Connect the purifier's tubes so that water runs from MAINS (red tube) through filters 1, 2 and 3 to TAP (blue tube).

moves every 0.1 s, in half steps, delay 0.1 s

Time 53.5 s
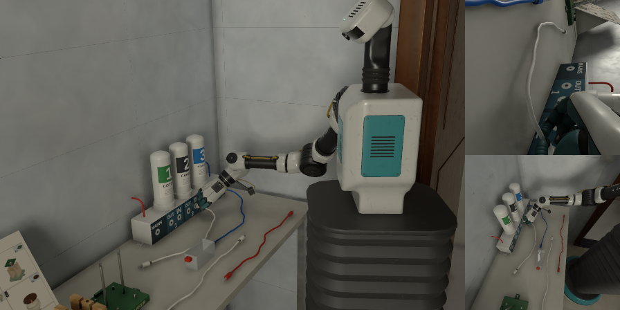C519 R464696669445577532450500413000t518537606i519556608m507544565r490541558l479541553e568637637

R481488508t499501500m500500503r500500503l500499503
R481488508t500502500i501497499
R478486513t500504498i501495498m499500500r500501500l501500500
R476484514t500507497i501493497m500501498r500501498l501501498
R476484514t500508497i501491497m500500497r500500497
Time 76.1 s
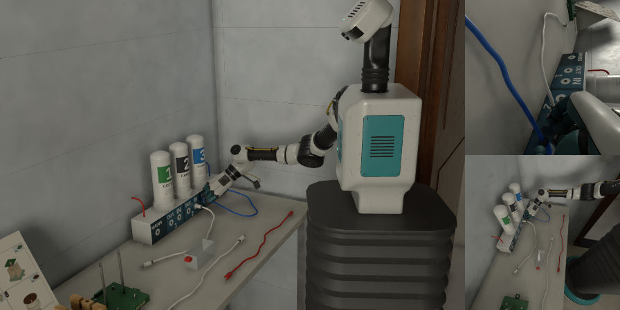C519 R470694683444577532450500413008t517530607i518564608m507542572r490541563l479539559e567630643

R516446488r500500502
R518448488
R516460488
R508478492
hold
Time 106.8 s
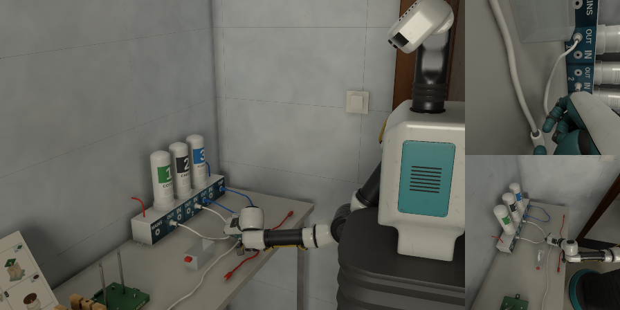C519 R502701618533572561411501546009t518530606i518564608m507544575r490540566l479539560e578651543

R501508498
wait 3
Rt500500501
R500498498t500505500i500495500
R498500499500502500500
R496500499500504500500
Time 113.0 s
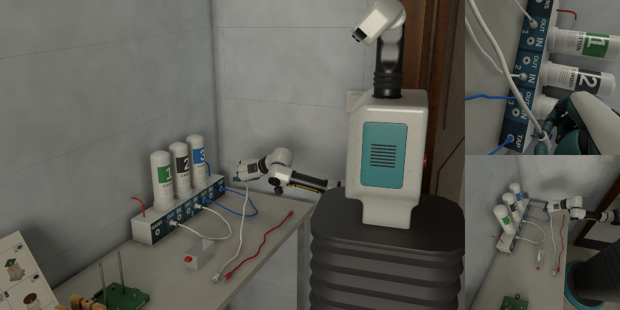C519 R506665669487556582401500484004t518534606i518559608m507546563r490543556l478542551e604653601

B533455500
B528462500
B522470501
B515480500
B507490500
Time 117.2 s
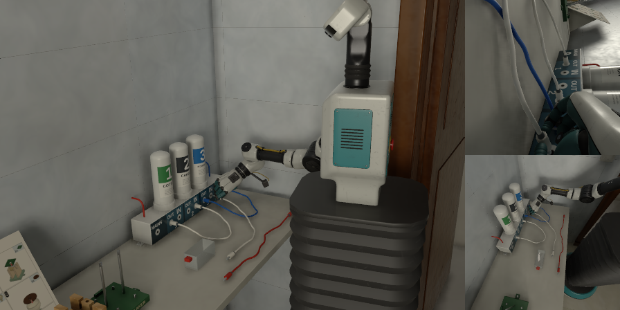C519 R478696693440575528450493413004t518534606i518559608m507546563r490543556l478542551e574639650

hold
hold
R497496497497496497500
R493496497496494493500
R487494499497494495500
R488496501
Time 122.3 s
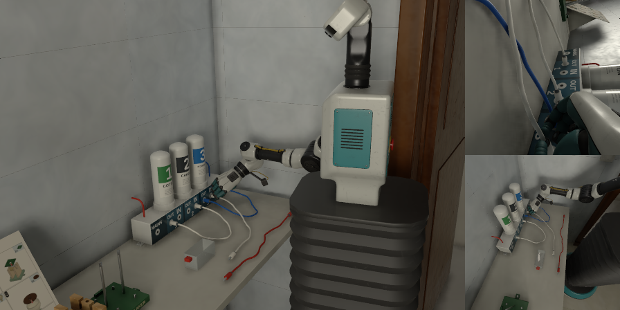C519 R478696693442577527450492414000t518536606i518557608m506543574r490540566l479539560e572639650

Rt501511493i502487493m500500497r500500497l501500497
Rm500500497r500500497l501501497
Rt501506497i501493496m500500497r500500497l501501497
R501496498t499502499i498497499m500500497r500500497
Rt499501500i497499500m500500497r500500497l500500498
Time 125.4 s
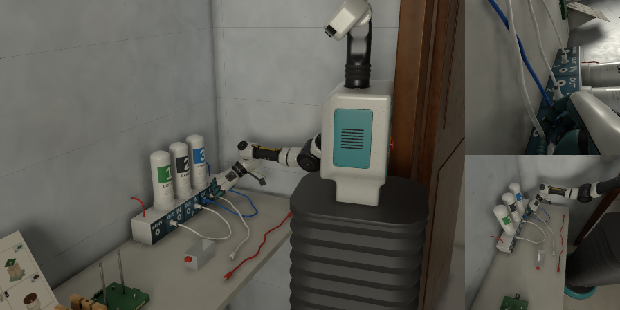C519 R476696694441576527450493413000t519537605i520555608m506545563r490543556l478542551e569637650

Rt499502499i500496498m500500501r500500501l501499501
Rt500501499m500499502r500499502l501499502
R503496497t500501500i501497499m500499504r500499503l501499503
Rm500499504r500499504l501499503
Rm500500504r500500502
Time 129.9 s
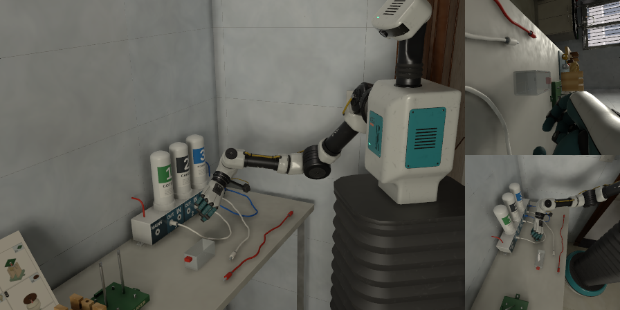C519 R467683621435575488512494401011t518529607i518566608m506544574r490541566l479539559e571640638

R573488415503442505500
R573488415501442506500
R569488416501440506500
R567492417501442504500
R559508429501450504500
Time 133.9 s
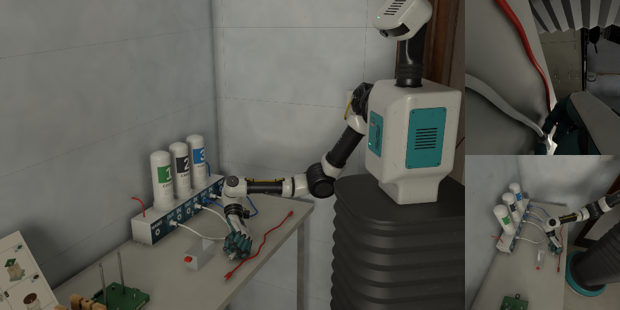C519 R493703589454572448575500433003t518534605i518560607m506544572r490541564l479539558e572649620

Rt500505499i501493498m500500497r500500497
Rt500506498i500492497m500500497l501501498
Rt500508497i501491496m500500497r500500497l500500498
Rt500507497m500500497l500500498
Rt500506497i501493496m500500497r500501497l500500498
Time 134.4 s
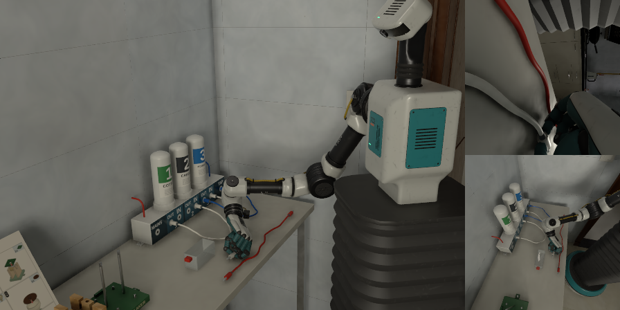C519 R493703589454572448575500433003t518534605i518560608m507544568r490541560l479540554e572649620

Rt501507497i502491496m500500497l500501498
Rt500506497i501492496m500500497r500501498l500501498
R501496498t501506497m500501498r500501498
R501484498499500502500t501508497i502491495l500501499
R501464498495500505500t500505498i501494496m500501499r499501499
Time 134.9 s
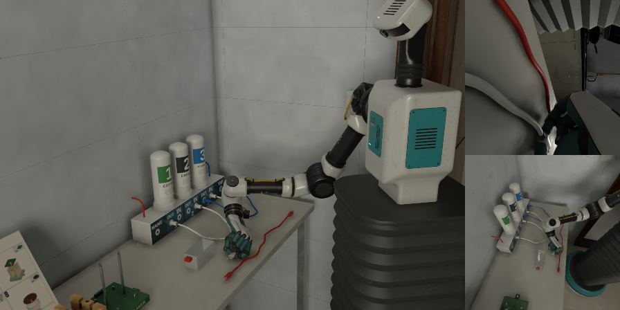C519 R493703589454572448575500433003t518534605i518560608m507544563r490542556l478541551e572649620

R502440500492500508500
R502420501488500511500
R501404504485504514500t501506498i502492496r500501500
R500394508483508516500t501508497i502491495
R499408523487518515500t501510496i502489494
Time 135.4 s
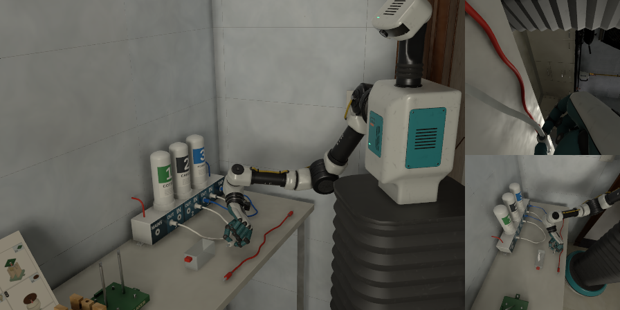C519 R493689589449565444574501433004t518534605i518560607m507545562r490543556l478542551e576648628

R498432535491528514500t501511495i502488493
R496462544498536511500t501513494i503486492
R496484546501540506500t501514493i503486491
R496496546505540503500t501515492i503484490
R494500546505540503500
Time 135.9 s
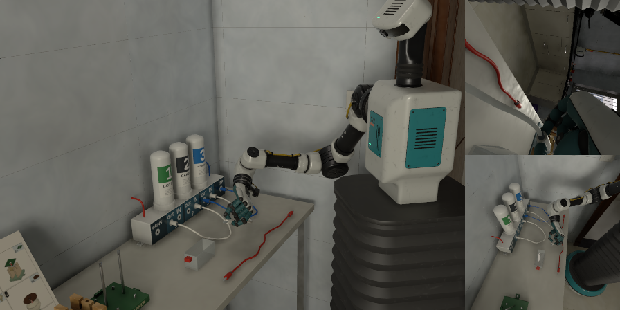C519 R492675598432557454557504418003t518534606i518559608m507545562r490543556l478542551e587641645

R494500546505540503500t500511495i502487493
R492500547506542501500t501506498i500492496
R491500549506540501500
R485498551506540501500
R478500556506540501500
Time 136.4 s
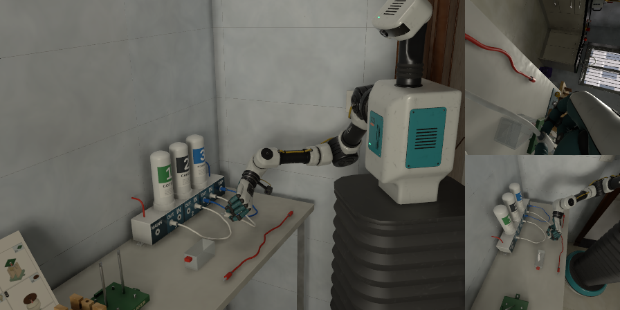C519 R490676610421558481528508404003t518534606i519559608m507545562r490543556l478542551e597635654

R468498559506540501500
R460500565506540501500t501508497i501491495
R454500568506540499500t501510496i502489494
R451500571506542499500t501511495i502488493
R449498571506542499500t501513494i501487492
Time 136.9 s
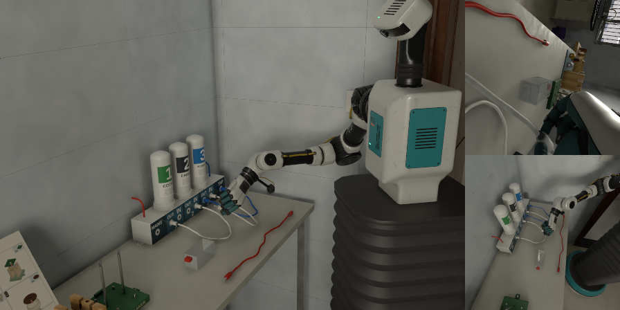C519 R482676627419558510497512401003t518534606i519559608m507545562r490543556l478542551e599635654

R449498571506542499500t502514493i501485490
R449500571505540497500t502515493
R450506569505538495500t502516492i502484490
R452514567504536493500
R456530557502532489500
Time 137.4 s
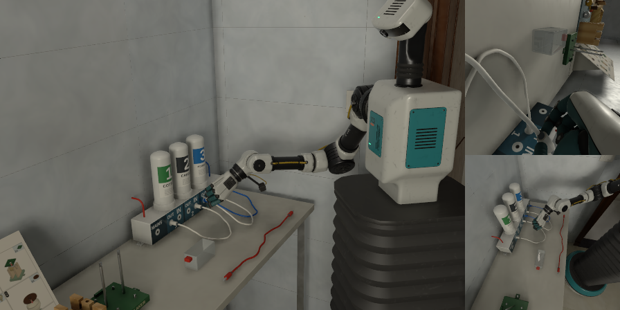C519 R471677645428559537466516407002t518535606i518558608m507545562r490543556l478542551e591640647

R461544546499526486500
R471554527494518485500
R481558515494510483500
R483552508492506485500
R483542508493502487500
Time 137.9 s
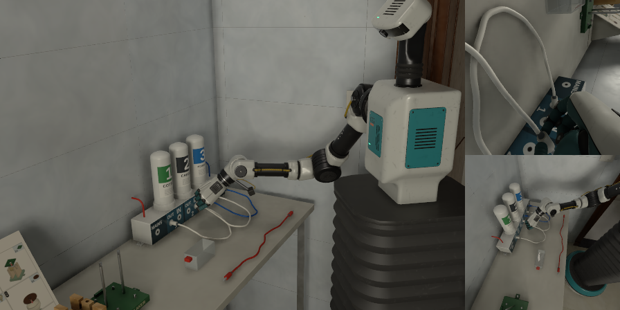C519 R463688656443567548451519415002t518535606i518558608m507545562r490543556l478542551e578643638

R481526508493502489500
R483516508496502491500
hold
R498500500
hold
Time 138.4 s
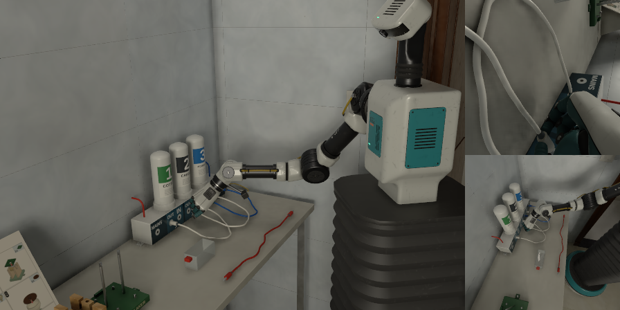C519 R459696658450574545451519415002t518535606i518558608m507545562r490543556l478542551e568641634

hold
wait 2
R500500498498498499500
R498504499497494497500
R498508500497492497500
R498508500497492497500
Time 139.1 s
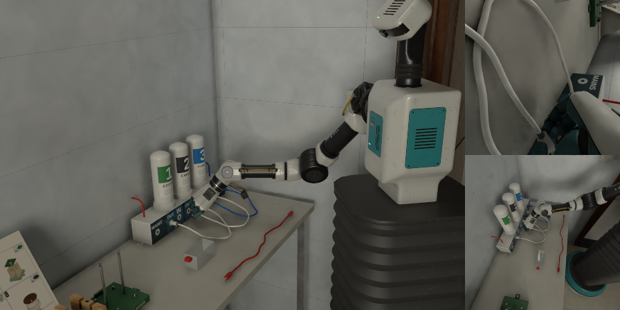C519 R459696658450575544452519414002t517535606i518558608m507545562r490543556l478542551e567640634

R495504503
R489498505
R487496507
R489494505
R492494502
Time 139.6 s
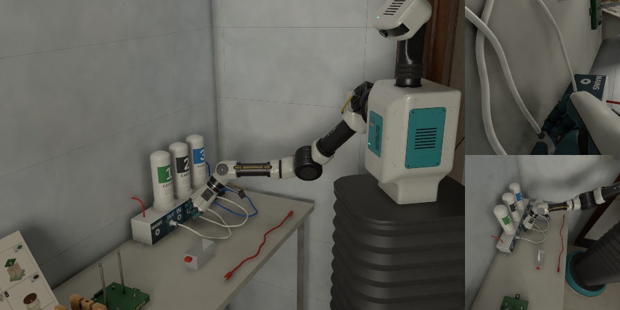C519 R457698659450576541456518412002t517535606i518558608m507545562r490543556l478542551e562638633

R496492501
R498488500
R498486500
R498484500
R496484501
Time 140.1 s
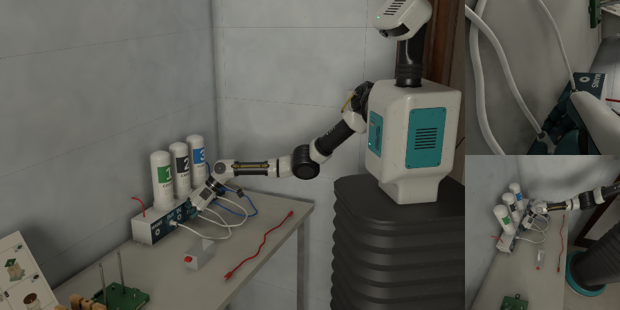C519 R456697659450576541456518412002t518535606i518558608m507545562r490543556l478542551e560637633

hold
R498488500
hold
hold
hold
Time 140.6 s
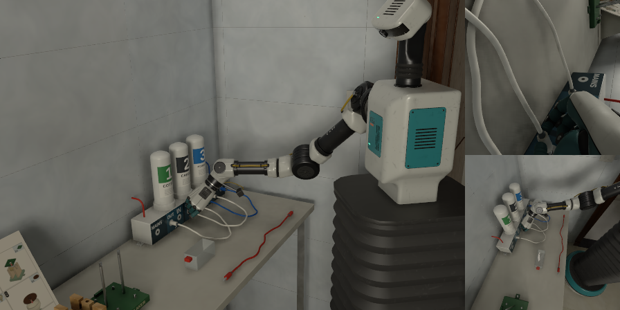C519 R455697659450576541456518412002t518535606i518558608m507545562r490543556l478542551e560637633

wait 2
R497488503t502518490i504482487
R495486503t502519489i505481486
R491484506
R490486509t501520489
R488486511
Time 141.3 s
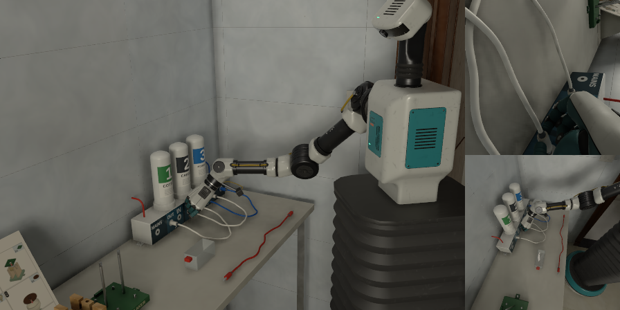C519 R455696659450577541456518412002t519534606i518558608m507545562r490543556l478542551e559636633

R490488509
hold
hold
hold
R497488505t500510495i502489494
R500490502t499500500i500499500
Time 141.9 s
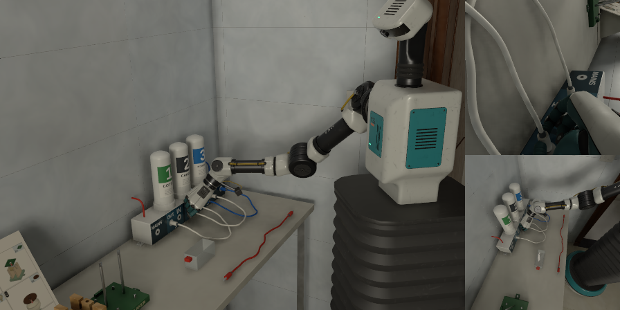C519 R454696660450577541456518412002t519535606i518558608m507545562r490543556l478542551e557635632

R502490501t500498500i500502500
Rt500496500i500504500
R502494500
R505494497
R520496489500506500500i500501500m500500501r500499501l500500501
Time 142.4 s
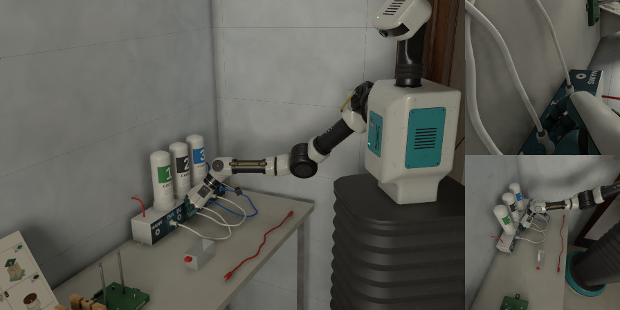C519 R454695661450576541455518412008t519531606i518562608m507545562r490543556l478542551e558635633

R535498482502510501500t499500500m500499506r500498504l500498504
R533500484m500499508r500499503l500499503
R516498490500504502500m500498508r500499506l501499504
R503496497t499499500m500500506l500500503
Rr500500504l501498504
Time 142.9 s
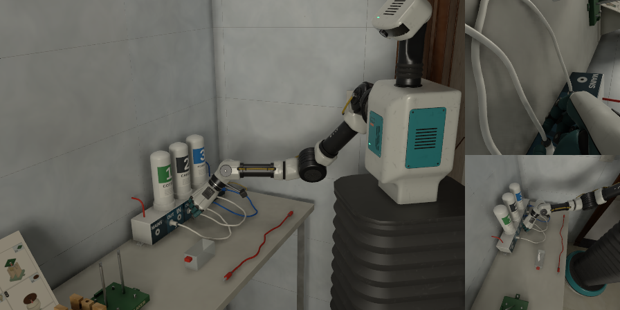C519 R458696658451575544451519415008t518531606i518563608m507543570r490541560l478541554e566640634

Rr500500502
Rt500505500i500495500m500500501r500499503l501499503
R502494500t500505500
Ri500495500
Rt500502500
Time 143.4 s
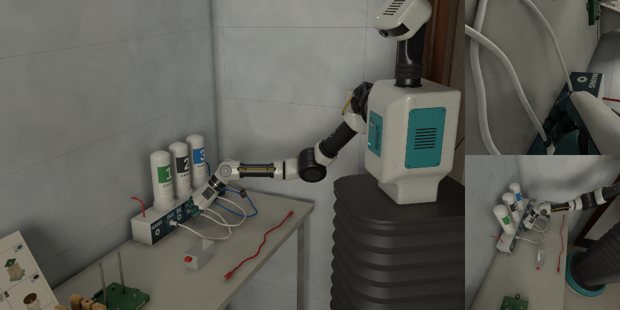C519 R458696658451576544451518415004t518533606i518560608m507543574r490540566l479539559e566640634

R501496498i500498500
Rt500502500
Rt500500499i500497499
Rt501506497i502492496m500500498r500500498l500500498
Rt502511493i503487492m500500497r500500497l501500497
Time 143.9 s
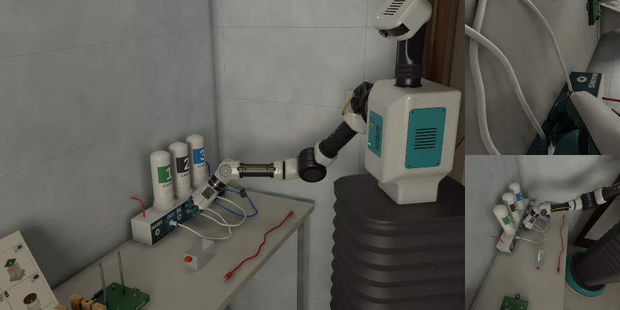C519 R458696658451576544451518415000t518536606i518557608m507543574r490540566l479539560e566640634

Rt501510495i502489494m500500497r500500497
Rt500505498i501493497m500500497r500500497l501501497
R502494500t500501500i501497499m500500497r500500497
R500494500t499500500i500498499m500500497r500500497l500500498
Rm500500497r500501498l500500498
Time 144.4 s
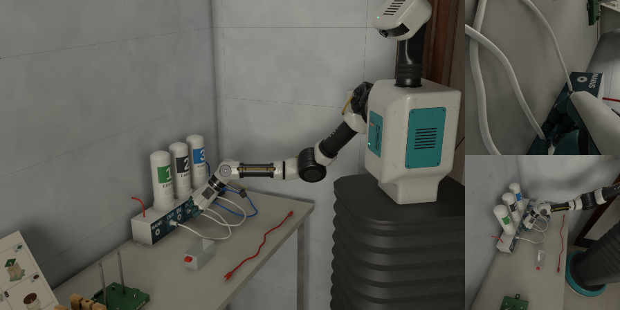C519 R458696658451576544451518415000t518537606i519555608m507544569r490540561l479540555e566640634

R496494501l500501499
R493494504m500501500
R489492507m500500501r500501501l500500501
R485490508i500498500m500500502
R482486510m500500502r500500502l500499502
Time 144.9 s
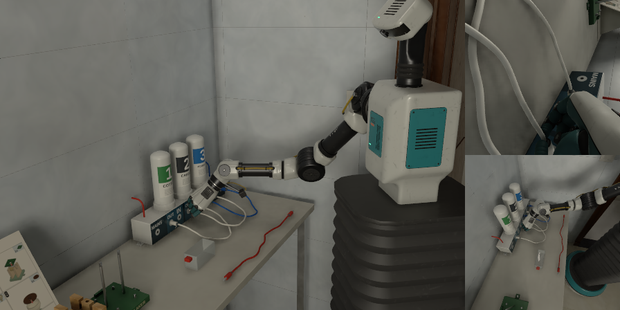C519 R457696659452576544451518415000t518536605i519555608m507544567r490541560l479540554e564639633

R480484511t500502500i501496499r500500501l500500501
R477482516t500503500m500500499r500500499l500500499
R475480516t500504499i501495499m500500498r500501497
R475482516t499505499i500495499m500500497l501501498
R475484516t499506498i500494498m500500497r499501497l501501498
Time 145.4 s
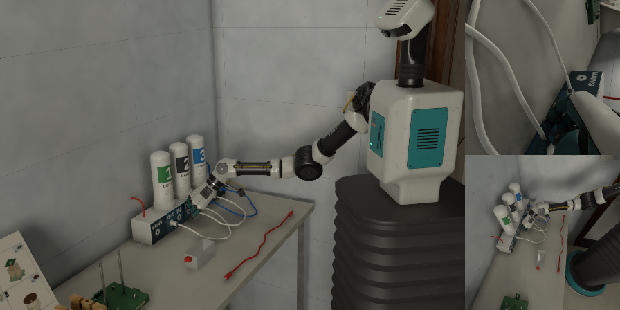C519 R457696659452577543452518414000t519536605i520555607m507544567r490542559l478540554e562638633

Ri500493498m500500497l501501498
Rt500507498m500501498r500501498l500501498
Rt499508498i501492498m500501498
Rr500501499
hold
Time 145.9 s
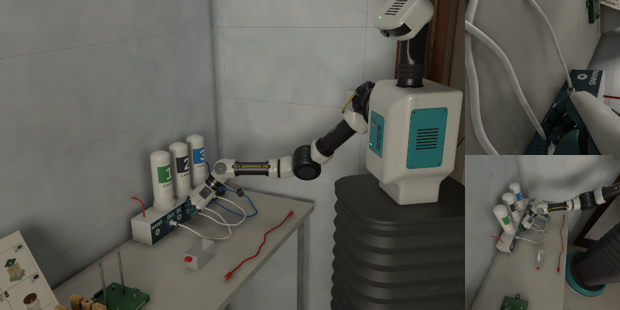C519 R456696659452577543452518414000t519537605i519555607m507545563r490543557l478542551e561637632

Rt500506498
Ri501493498
Rt500505498
R488486509i500494498
R495490505i500494498
R499492502503502503500t499504499
R502492501
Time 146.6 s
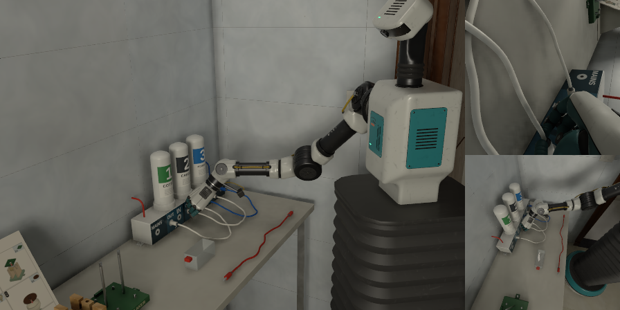C519 R456696659452576543452518414000t519537605i519555607m507545563r490543556l478542551e561638633

R506494499i501495498
R508494498t500503499i501495498
Rt500502499i501496498m500500501r500499501
R505494497i501496499m500499503r500499502l500499502
Rt499501500i500497499m500499504r500499503
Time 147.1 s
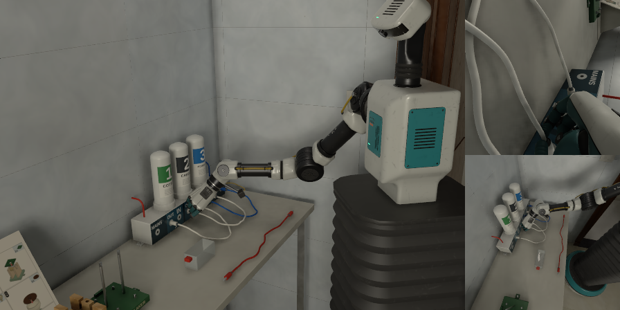C519 R456696659451575544451518415000t518537606i519556608m507545563r490543557l478542551e564639633

Rm500499504r500499503l501499503
Rm500500504r500499503l501499503
Rt500500499i500498498m500500502l500500502
R502496500t500498500i500502499m499500502r500500502l500500502
Rt500495501i499506499m499500502r500500502
R502494500t500494501i499507499r500500502l500500502
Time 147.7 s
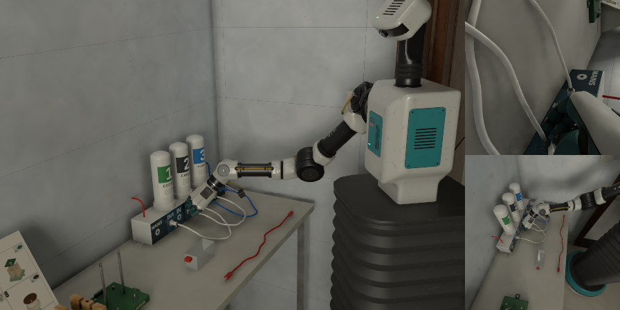C519 R457696659451575545451519415000t517536606i518557608m507544569r490541561l478540556e564639633

R501488498i499506500m500500502r500500502
R503478497t500498499m500500502r500500502l500500502
R509464494i500501500m500500502
R515452492m500500502r500499501
R518446490m500500502r500499501l501499501
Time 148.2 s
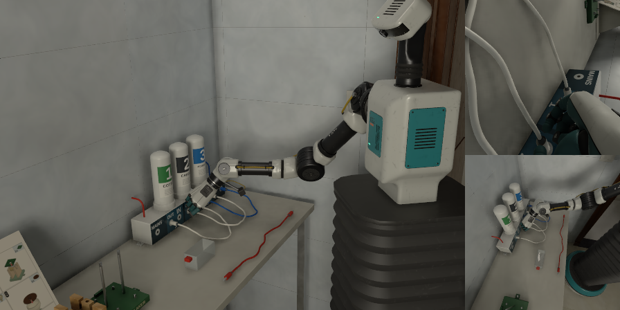C519 R457693659451575544451518415009t517530606i518564608m506544572r490541565l478540559e565639634

R518448490r500499501
R516460490
hold
hold
hold
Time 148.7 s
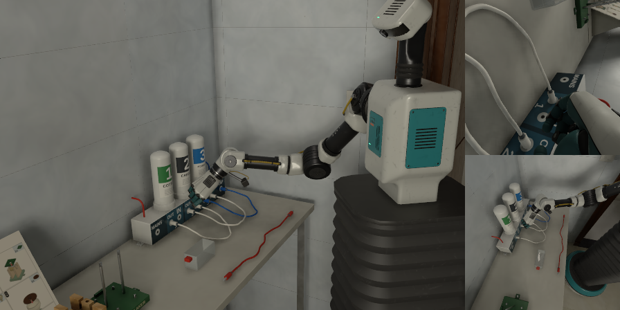C519 R460684657451575544451518415009t517530606i518564608m506543574r490540566l479539560e571639638

R506496480499494502500t500498500i500501500
R513494460499486502500
R522494435499476502500
R529492419497470503500
R533492402495464503500
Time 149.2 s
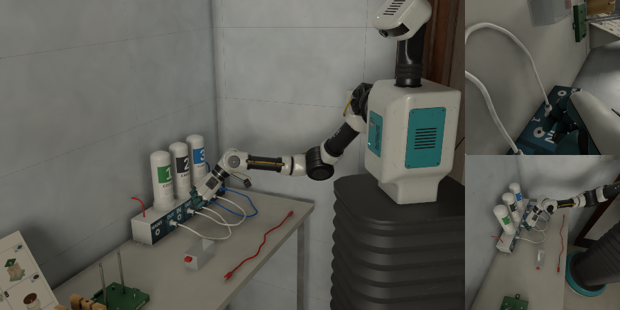C519 R462683649446575539459517410011t517529606i518565608m506543574r490540566l479539560e573641639

R537492393495462503500
R537494387495458503500
R537492387495458503500
R537492385493458504500
R537492385492458502500
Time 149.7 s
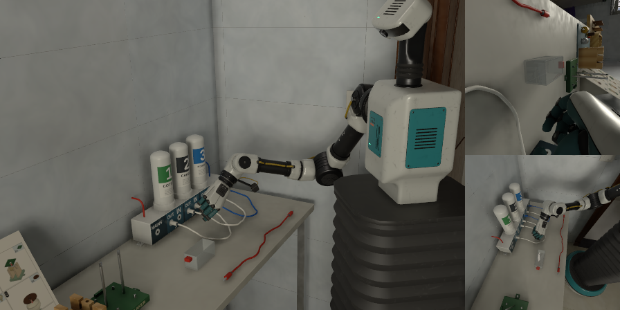C519 R470682624435574517489513401011t517528606i518565608m506543574r490540566l479539560e580645636

R537494385492456502500
R535492387494456501500
R535492385494458501500
R535492385492458500500
R537492387492458500500
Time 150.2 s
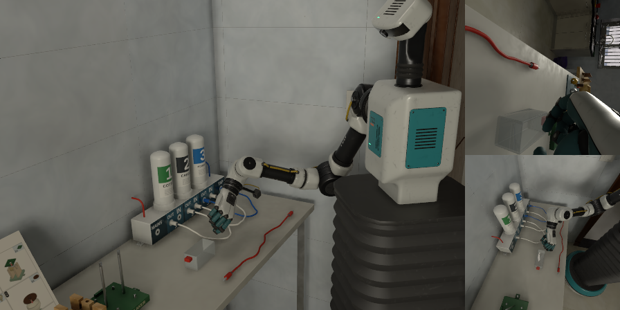C519 R478681596433573490523508403011t517528606i518565608m506543574r490540566l479539560e581650626

R537494387494458499500
R537494387493458497500
R535496387493458497500
R534510398493462497500
R527528414496468499500
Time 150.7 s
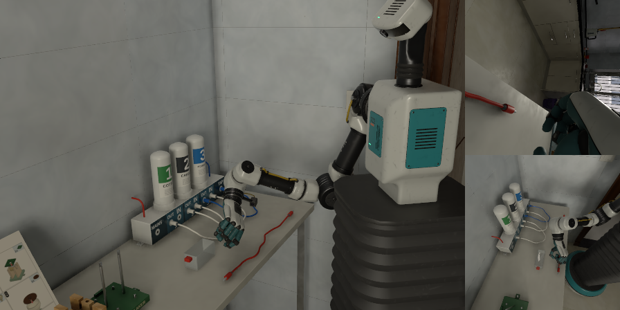C519 R486680569441572464554502416011t517528606i518565608m506543574r490540566l479539560e577654609

R518544446498480499500
R509548475
R503534495
hold
R500500500
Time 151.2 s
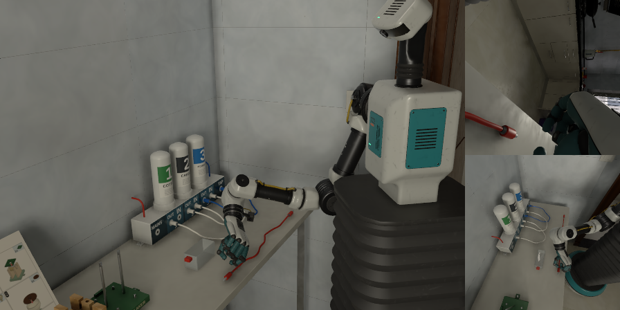C519 R489689559446572456563500423011t517528606i518565608m506543574r490540566l479539560e576655598

hold
hold
R502514500
R502532501
R504546501
R502544501500498500500
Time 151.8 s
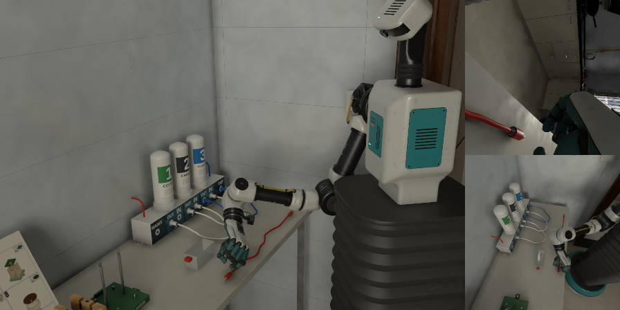C519 R489693560446572456563500423011t517528606i518565608m506543574r490540566l479539560e576655598

R502540500
R502532500
R501526498
R501518498
R501510498
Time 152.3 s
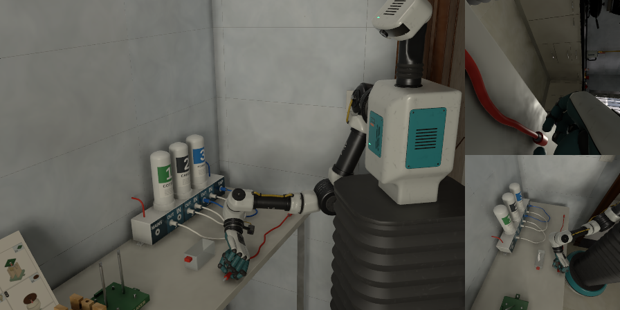C519 R489702560447572456564500423011t517528606i518565608m506543574r490540566l479539560e575655598

hold
hold
R502500500t500505500i500495500
R502502500
hold
Rt500501500
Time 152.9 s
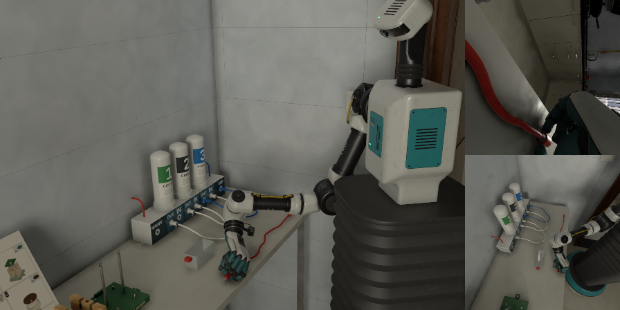C519 R489703560446572456564500423006t517532606i518563608m506543574r490540566l479539560e575655598

Rt501502498i501495498m500500499r500500499l500500499
Rt501508495i502489494m500500497r500500497l500500497
Rt502513493i503485492m500500497
Ri502487493m500500497r500500497l501500497
Rt502513494i503486493m500500497r500500497
